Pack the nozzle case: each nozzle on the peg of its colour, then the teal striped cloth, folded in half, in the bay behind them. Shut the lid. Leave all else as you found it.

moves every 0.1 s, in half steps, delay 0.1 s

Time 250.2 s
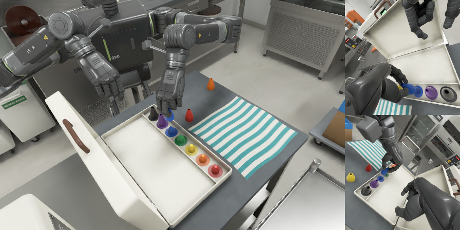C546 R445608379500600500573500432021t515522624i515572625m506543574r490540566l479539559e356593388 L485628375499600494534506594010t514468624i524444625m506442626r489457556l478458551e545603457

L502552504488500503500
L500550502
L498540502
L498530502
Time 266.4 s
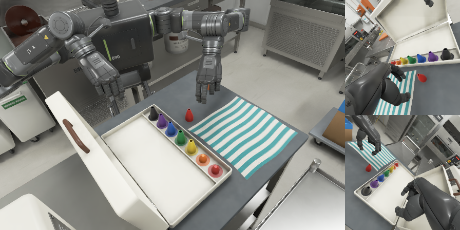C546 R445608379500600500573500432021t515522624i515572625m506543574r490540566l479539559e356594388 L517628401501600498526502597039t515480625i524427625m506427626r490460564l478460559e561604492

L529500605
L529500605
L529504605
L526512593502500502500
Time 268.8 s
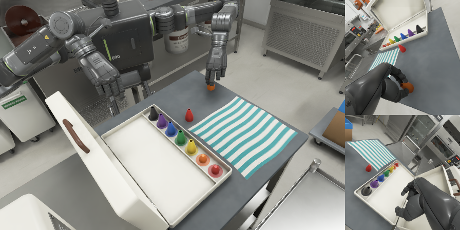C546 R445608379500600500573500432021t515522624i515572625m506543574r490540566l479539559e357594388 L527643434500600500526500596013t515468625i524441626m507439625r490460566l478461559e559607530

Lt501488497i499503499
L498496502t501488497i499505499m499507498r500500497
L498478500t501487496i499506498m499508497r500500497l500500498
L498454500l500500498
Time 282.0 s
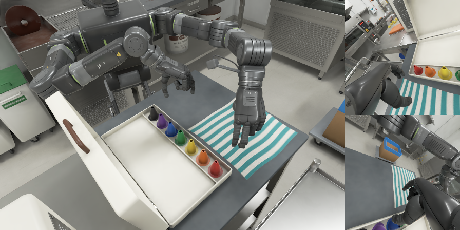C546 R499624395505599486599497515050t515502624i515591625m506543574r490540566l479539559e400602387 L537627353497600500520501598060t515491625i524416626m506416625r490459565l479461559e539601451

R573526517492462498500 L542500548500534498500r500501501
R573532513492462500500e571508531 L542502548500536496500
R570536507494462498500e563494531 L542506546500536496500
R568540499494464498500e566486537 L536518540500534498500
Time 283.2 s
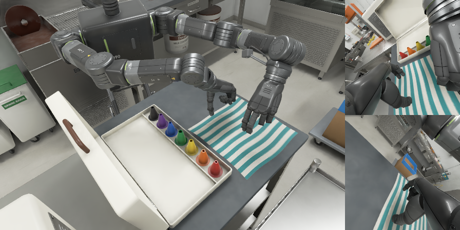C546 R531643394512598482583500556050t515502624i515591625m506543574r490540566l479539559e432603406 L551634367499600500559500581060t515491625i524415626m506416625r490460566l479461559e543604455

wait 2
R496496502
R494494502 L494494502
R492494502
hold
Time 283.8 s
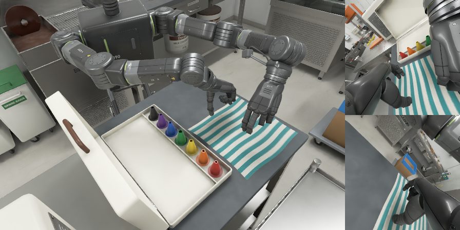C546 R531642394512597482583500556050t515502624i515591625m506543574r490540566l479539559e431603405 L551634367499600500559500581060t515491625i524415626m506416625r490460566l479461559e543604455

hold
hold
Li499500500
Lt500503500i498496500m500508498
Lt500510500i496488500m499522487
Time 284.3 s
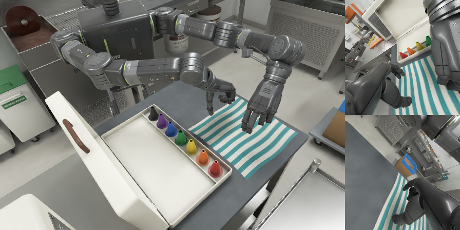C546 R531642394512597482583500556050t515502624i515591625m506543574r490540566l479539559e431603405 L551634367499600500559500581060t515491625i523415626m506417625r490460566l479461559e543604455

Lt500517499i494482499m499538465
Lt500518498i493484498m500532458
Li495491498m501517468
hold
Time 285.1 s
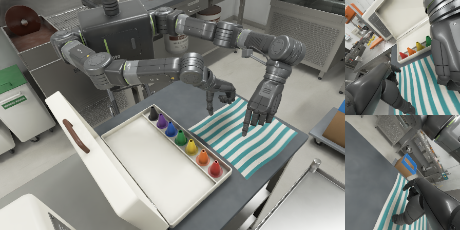C546 R531642394512597482583500556050t515502624i515591625m506543574r490540566l479539559e431603405 L551634367499600500559500581071t515512623i515395624m506456575r490460566l479461559e543604455

hold
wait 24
R496518504 L494500506500502498500t500490502i499509502
R498536504502500502500 L490504508500506498500
R498538502 L488506511500506500500t500491501i500508501
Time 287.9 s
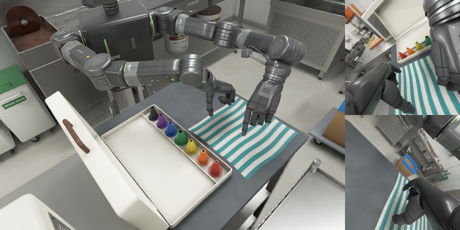C546 R531647395512598482583500556050t515502624i515591625m506543574r490540566l479539559e431605405 L550634368500600500561500579059t515504625i515403626m506456575r490460566l479461559e543605455

R496526504 L489506513500508500500t500495500i500505500
R490512506502500500500 L489508515500508500500t500497500
R487502513 L485508515500510500500
R479498521504500502500 L485512515500510500500m500500499
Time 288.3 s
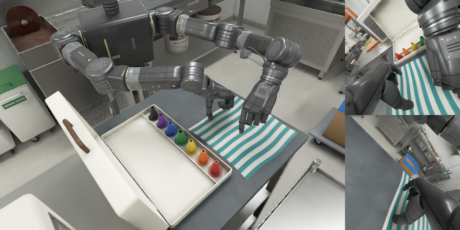C546 R530650396511598483583500556050t514502624i515591625m506543574r490540566l479539559e430607404 L548636370500600500565500576054t515500625i515407626m506456575r490460566l479461559e545607457

R473498529506500506500 L489514513500510500500t500499500i500501500
R466500538510500508500t502500500e477496481 L490516510500512500500
R462498544510500508500 L490516508500512500500m500500499r500500499l500500499
R458498546510500508500i501500500 L490516506500510500500i500501500m500500501r500500501l500500501
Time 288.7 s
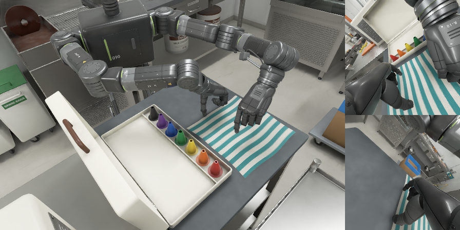C546 R524650403507599489583500556050t515502624i514592625m506543574r490540566l479539559e424607399 L546640372500600500571500570052t515499625i515407626m506456574r490460566l479461559e546610458

R458498546510500508500 L492514506498508500500m500500501r500499500l500499500
R460500546512500507500 L496514504500506500500m500500499
R462500544510500508500t499500500 L498512502m499500500l500500499
R468498535508498506500 L496510502i500501500m500500499r500500499
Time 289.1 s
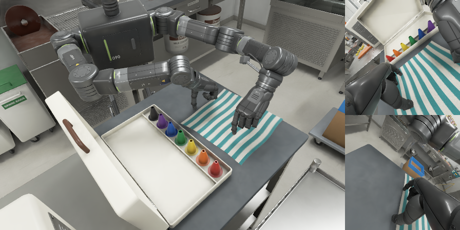C546 R516650413502600497583500555050t515502624i515592625m506543574r490540566l479539559e419607395 L546644373500600500574500567052t515499625i515408625m506456573r490459566l479460559e546612458

R475496525506498504500 L496508502
R487486515504500504500
R494474506502500502500e502482502 Lt500499500m500500501r500500501l500500501
R498478502 Li500501500
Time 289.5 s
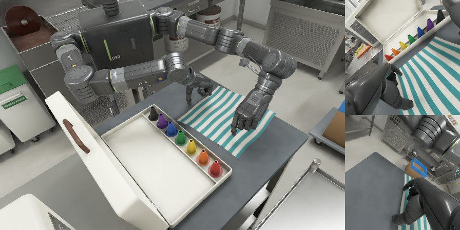C546 R513648417500600500583500556050t515502624i515591625m506543574r490540566l479539559e417606394 L546645373500600500574500567051t515499625i515409625m506456573r490459565l479461559e546613459

Lm500500499r499500500l501500500
Lr500500499l500500499
Li500499500m500500501r500501500l501500500
Lm500500501r500500501l500500501
Lr500500501l500500501
R506498494500494500500 L508500502498494498500
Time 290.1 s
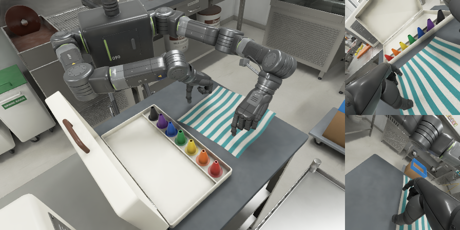C546 R513647416500600500583500556050t515502624i515591625m506543574r490540566l479539559e417605394 L546645373500600500574500567051t515498625i515409625m506456574r490460566l479461560e546613458

R519498479500486500500e531496521 L528504503498484498500
R531498471500480500500e550494534 L542508506500480500500
R537500466500482500500e556498542 L548508506500482500500
R527508475500488500500 L538512504500488500500
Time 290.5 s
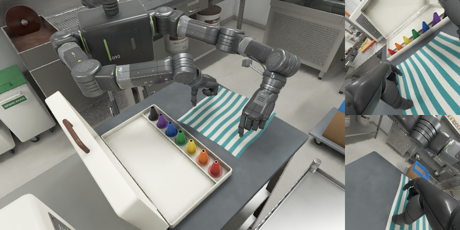C546 R519647411500600500576500565050t515502624i515591625m506543574r490540566l479539559e426604400 L554647373500600500566500575051t515498625i515409625m506456574r490460566l479461560e547613460

R513514485 L520516501
R502512494 L504512502
L496506502
hold
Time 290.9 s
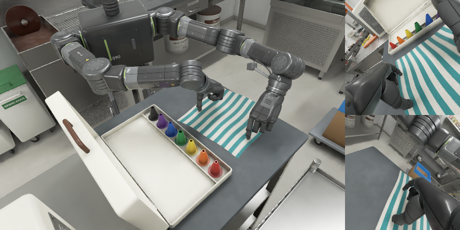C546 R521650408500600500574500567050t515502624i515591625m506543574r490540566l479539559e429606403 L557650373500600500564500577051t515498625i515409625m506456574r490460566l479461560e547614460

hold
R498498502
hold
Li500501500
R498498500 Lr500500499l500500499
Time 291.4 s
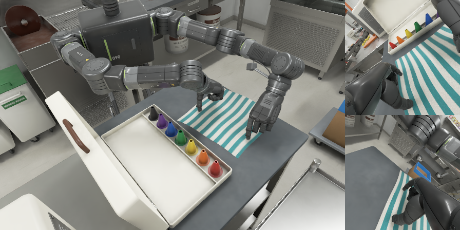C546 R521650408500600500574500567050t515502624i515591625m506543574r490540566l479539559e429606403 L557650373500600500564500577051t515498625i515409625m506456574r490460566l479461560e547614460

Lm500500499
hold
Lr500500499
Lm500500499l501500499
hold
R496500502 L498500502
R496502502 L498502502
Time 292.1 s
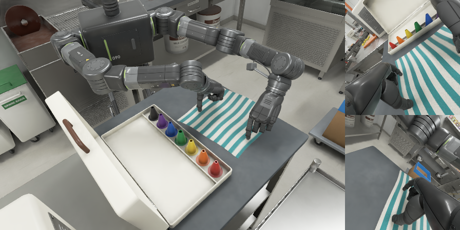C546 R521650408500600500574500567050t515502624i515591625m506543574r490540566l479539559e429606403 L557650373500600500564500577050t515498625i515409625m506456572r490460565l479461558e547614460

R496506502 L496504502
Rt501500500 L498506502
L498506502
R498504500
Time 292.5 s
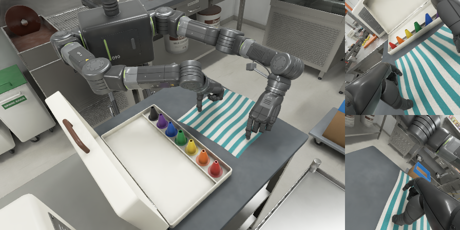C546 R521650408500600500574500567050t514502624i515591625m506543574r490540566l479539559e429606403 L557650373500600500564500577051t514498625i514409625m506456572r490460565l479461558e547614460

hold
Li501501500
Rt501501500i499500500
Lt501499500
Rt501504500i500496500 Lt501496500i501503500
Rt501509500i500491500 Lt501491501i501509501m500500499r500500499l500500499
Rt501514500i500487500 Lt501484500i501516500m500500497r500500497l500500498
Ri500486500 Lt501480500i501519500l500500497
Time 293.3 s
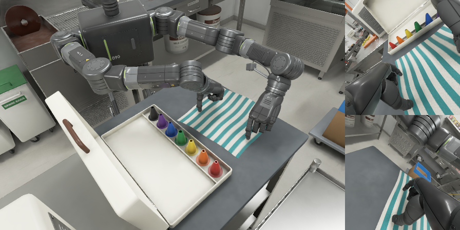C546 R521650409500600500574500567046t515505624i515588625m506543574r490540566l479539559e429606403 L557650373500600499564500577047t515497625i515412626m506456571r490460563l479461557e547614460

Rt500502500i500498500 Lt501481499i501517499m500500497r500500497
Rt501508500i501492500m500500499r500500499l500500499 Lt501481498i501516498m500500497r500500497l501499498
Rt501515499i502486499m500500497r500500497l501500497 L498506500t501480497i501515497m500500497l501499498
Rt501520498i502481498 Lt501480497i501513497m500500497r500500497l501499498
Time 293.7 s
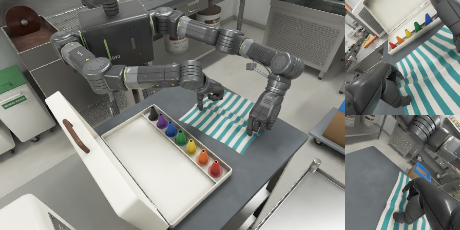C546 R521650409500600500574500567039t515509624i515583625m506543574r490540566l478539559e429606403 L557650374501600500564500577028t515486624i516430624m506456568r490460560l479460555e547614460

Rt501519498i502482498m500500497r500500497 Lt501480497i501510498m500500497l500500498
Rt501517498i501485498m500500497r500500497l501500498 Lt501483497i501507499m500500497r500499498l500500498
Rt501516497i501490498m500500497l501500498 Lt501486497i501507499m500499498l500499498
Rt501516497i501492498m500500497r500500497l500500498 Lt501489498i501506499m500499498r499499499l500499499
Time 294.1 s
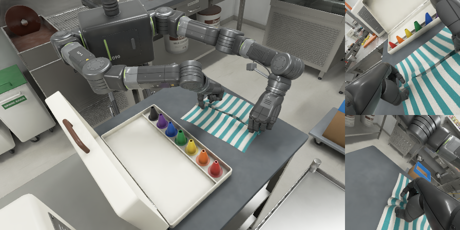C546 R520650408500600500575501567015t515523623i516563623m506543569r490540562l479539556e429606403 L557650373501600500564499577004t516468622i517442622m506456564r491459558l479460552e547614460

Rt501514497i501493498m500500497r500500497l500500498 Lt500492499i500506499r499499499
Rt501511498i500495499m500500497l500500498 Lt500494499i500506499l500499499
Rt501508499i500495500m500500497r500501497l500501498 Lt500493498i500508498r500499499
R498502502t500507499i500496500 Lt500492498r500499499
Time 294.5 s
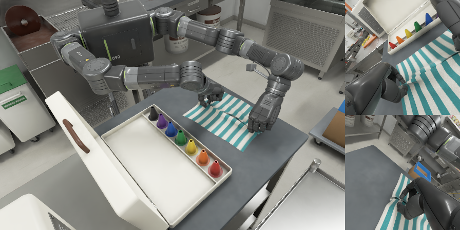C546 R521650408500600500574500567000t516535621i517556621m506543566r490540559l479539553e429606403 L557650373500600500564500576000t516462621i516444623m506455562r490458557l478458551e547614460

Rt501508498i501494499m500501498l500501499 L500504502i502509497r500498499
Rt501510498i501493498r500501499l500501499 Lt501492498
Ri501493498 Li502510497
Rt501511497i501493497m500501499r500501499l500501499
Ri501492498r499502499 Lt500494498i501508497
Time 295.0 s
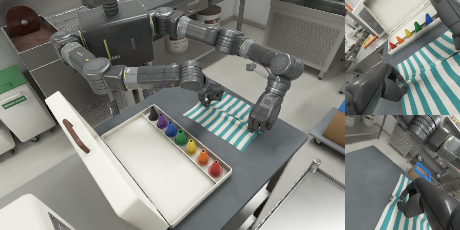C546 R521650408500600500574500567000t516536622i517554623m506545562r490542556l478542551e429606403 L557650373500600499564501577000t516461622i517445623m506455562r490457556l478458550e547614460

R498498502t501510497i501493498 L498498504i501508498
R496486502t500509498i500494499 L496484504t500494499i501507498
R492468502t501509498 L490466504t500495499
R482450505 L482448505t500494499
R472436507i501494498 L470432507i500507498
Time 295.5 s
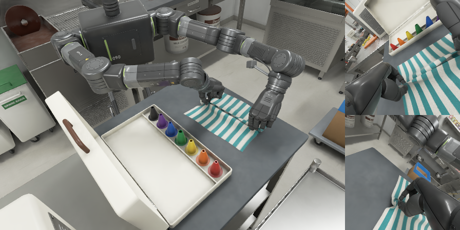C546 R519643409500600500574500567000t514539623i517554624m507545562r490543556l478542551e428604402 L555643374500600500564500577000t516461623i517445624m506455562r490457556l478458550e547612461

R464428506498500500500e475446487 L462422510498500500500
R458422508494502502500e467430487 L456418512494500502500t500494498
R452416510488506505500e465424490 L452412512488498505500t500493498i501508498
R449418512484506507500 L448414510486498507500
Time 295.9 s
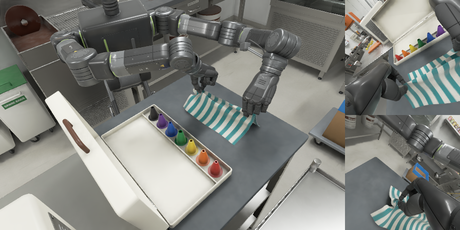C546 R512629410498600495576505565000t514539623i517554624m506545562r490543556l478542551e420590398 L547628375499600495564504577000t516461623i516446624m506455562r490457556l478458550e550608464

R448414510482506507500 L444410509486500507500i501508497
R442420505484508507500 L436420499486500507500t501491497i502508497
R434426493484508507500 L429428487486500507500e496480494
R427440477484506509500 L423444471486500507500
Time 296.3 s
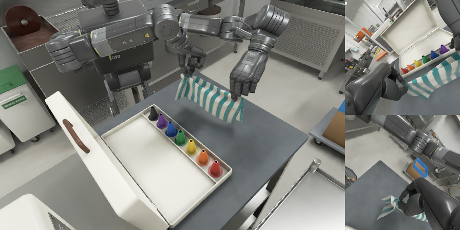C546 R500612410493598483578516560000t514539623i517554624m506545562r490543556l478542551e411577398 L534611375494599485563515576000t516461623i517446625m506455562r490457556l478458550e550604465

R422456463484506509500 L418462458486500507500i501509497
R420474454484506507500 L418480448486498507500
R421486445484506507500 L419490442484498507500
R423494441482508507500e439486489 L419496440484500507500
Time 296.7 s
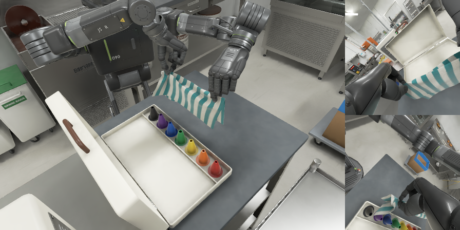C546 R481606398486595471580528553000t514539623i517554624m506545562r490543556l478542551e398572395 L515606362489596474561527574000t516461623i517446625m506455562r490457556l478458550e546604458

R423498441482508507500e438486491 L419498438484500507500
R421500439482506509500e438494491 L419500438484498505500
R423502441484506509500e442498493 L421502439484498505500
R423506439484506507500 L419506438484500507500
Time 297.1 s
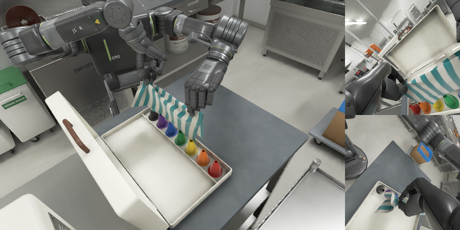C546 R467606387480590461581537546000t514539623i517554624m506545562r490543556l478542551e384571393 L501606350486593465560536571000t516461623i517446625m506455562r490457556l478458550e538605449

R423506439482508507500 L421506437486500507500e454506458
R425510439482508507500 L421508437486498507500
R427512441482506507500 L421510439484498505500
R429514445486504507500e446510498 L425514443486498505500
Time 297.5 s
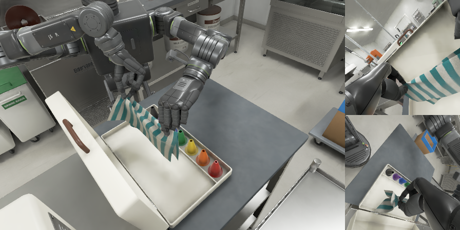C546 R451608374474584452581546536000t514539623i517554624m506545562r490543556l478542551e371572392 L484608336482588456558546568000t516461623i517446625m506455562r490457556l478458550e528607441

R436512449490504504500e450510500 L432514447490498504500
R444510456e460512500 L442512455494500502500
R454510466 L450510462496500500500
R465506474 L465506472
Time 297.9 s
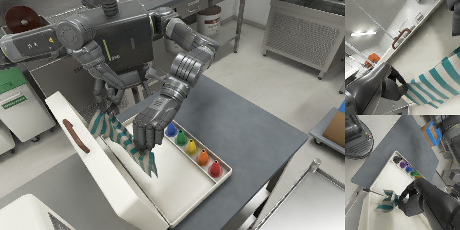C546 R439611364472581449581549533000t514539623i517554624m506545562r490543556l478542551e361575392 L471611325480586452557550566000t516461623i517446625m506455562r490457556l478458550e515608433

R475504481498500502500 L473502479
R486502491 L486500491
R496500498 L494498498
hold
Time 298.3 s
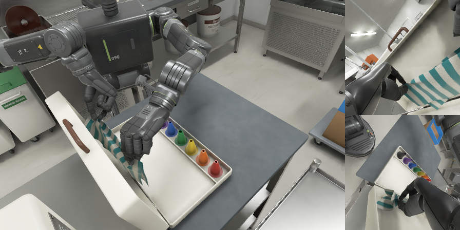C546 R435612360471581448580550533000t514539623i517554624m506545562r490543556l478542551e358576392 L467612322481585452557550566000t516461623i517446625m506455562r490457556l478458550e510607431

L502498504
hold
hold
L502498504
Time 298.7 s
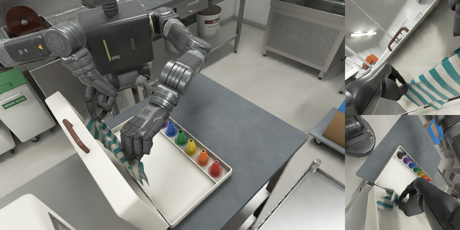C546 R435612360471581448580550533000t514539623i517554624m506545562r490543556l478542551e359576392 L467612322481585452557550566000t516461623i517446625m506455562r490457556l478458550e510607431

R504496504 L504498504
L506498504
hold
hold
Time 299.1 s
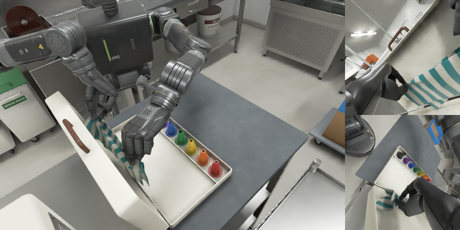C546 R435612360471581448580550533000t514539623i517554624m506545562r490543556l478542551e359576392 L467612322481585452557550566000t516461623i517446625m506455562r490457556l478458550e511607431

hold
hold
hold
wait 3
R506514508 L504512508
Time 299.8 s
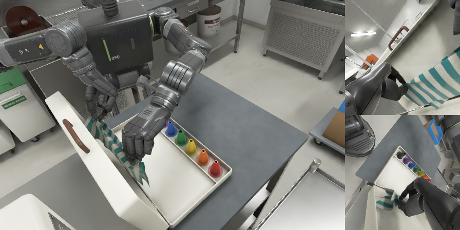C546 R435612360471581448580550533000t514539623i517554624m506545562r490543556l478542551e359576392 L467612322481585452557550566000t516461623i517446625m506455562r490457556l478458550e511607431

R513530513 L511530514
R519544519 L519544517
R525548521500500498500 L525548521500500500500
R527548525504500496500e510516492 L527548527504500496500e533524519
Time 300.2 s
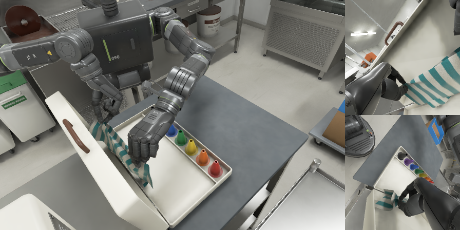C546 R439620363471581448580550533000t514539623i517554624m506545562r490543556l478542551e360579391 L471621325481585452557550566000t516461623i517446625m506455562r490457556l478458550e516614434

R529546529506500492500 L529546529508498490500
R533540533508498490500 L533538533511498487500
R538538534510498490500 L538538534513498487500
R540532534510498490500 L540532534511498487500
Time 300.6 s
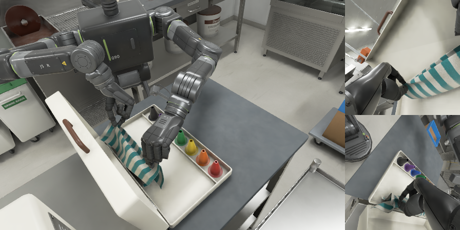C546 R446630369477585453583543536000t514539623i517554624m506545562r490543556l478542551e363583389 L478630331489590458559540570000t516461623i517446625m506455562r490457556l478458550e523616438

R540532536510498490500 L538532534511498485500
R538534536510500490500 L538534534513498485500
R535536532508500490500e516516493 L535534532513498485500
R531538529508498490500 L529538529511498487500e519500513
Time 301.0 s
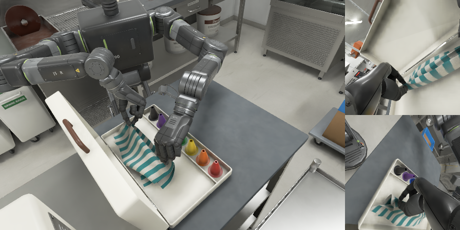C546 R456639377484590459586533539000t514539623i517554624m506545562r490543556l478542551e366587387 L487639339500594466562526574000t516461623i517446625m506455562r490457556l478458550e529617442

R523540523508498490500 L523538523510498490500
R515532515 L517530515506500492500
R508526510 L509528512
R504514506 L502514506
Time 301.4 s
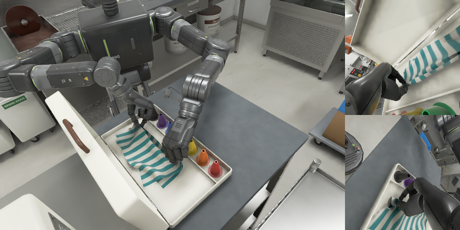C546 R459645380488591461587529540000t514539623i517554624m507545562r490543556l478542551e368591386 L490645341505595470563521575000t516461623i517446625m506455562r490457556l478458550e532618444

L500504504502500500500
hold
hold
hold
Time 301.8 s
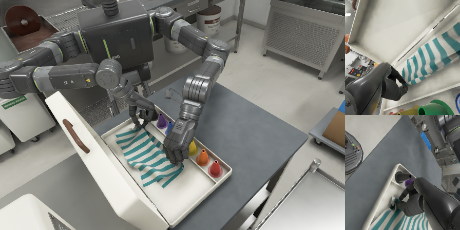C546 R459646380488591461587529541000t514539623i517554624m506545562r490543556l478542551e368591386 L491646342505595471563520575000t516461623i517446625m506455562r490457556l478458550e531618444

hold
L500496500
R498498500 L498496500
hold
L498498502
hold
